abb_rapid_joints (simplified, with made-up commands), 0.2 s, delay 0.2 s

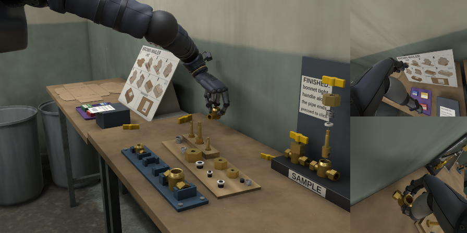R joints 51 54 -70 71 39 -89 121, 526 -521 79, 1 0 -100, -15 -99 0, 23, tips 15 26 124, 25 63 125, 5 64 124, -10 40 61, -21 40 55. L joints 94 0 -73 79 54 -97 71, 581 -94 427, 0 0 -100, -100 0 0, 96, tips 15 12 123, 21 -106 124, 4 -106 125, -13 -107 122, -28 -104 102. Torso joints 852. Base. Camera -624 -1000 448, 83 47 -30, 48 -88 -3
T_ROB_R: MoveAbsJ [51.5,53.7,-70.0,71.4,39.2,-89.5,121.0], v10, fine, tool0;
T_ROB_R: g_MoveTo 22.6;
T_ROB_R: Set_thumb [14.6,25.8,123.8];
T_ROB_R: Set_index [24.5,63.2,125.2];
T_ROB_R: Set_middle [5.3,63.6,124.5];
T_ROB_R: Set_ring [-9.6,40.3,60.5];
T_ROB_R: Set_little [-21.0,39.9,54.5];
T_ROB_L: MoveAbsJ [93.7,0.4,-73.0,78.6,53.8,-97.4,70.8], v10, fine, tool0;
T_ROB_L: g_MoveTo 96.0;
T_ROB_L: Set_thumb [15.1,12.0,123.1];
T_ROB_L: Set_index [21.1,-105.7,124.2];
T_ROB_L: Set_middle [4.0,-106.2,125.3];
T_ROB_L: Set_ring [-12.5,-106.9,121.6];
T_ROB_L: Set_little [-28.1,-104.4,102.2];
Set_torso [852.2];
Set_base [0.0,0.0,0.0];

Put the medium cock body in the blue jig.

T_ROB_R: MoveAbsJ [48.4,69.0,-68.9,95.4,40.1,-89.6,119.3], v500, fine, tool0;
T_ROB_R: g_MoveTo 7.2;
T_ROB_R: Set_thumb [18.6,54.8,113.8];
T_ROB_R: Set_index [21.4,48.3,120.2];
T_ROB_R: Set_middle [5.3,51.1,119.5];
T_ROB_R: Set_ring [-9.6,41.3,57.1];
T_ROB_R: Set_little [-21.1,41.0,51.8];
T_ROB_L: MoveAbsJ [93.7,0.4,-73.1,79.0,53.8,-97.5,71.0], v10, fine, tool0;
Set_torso [853.2];
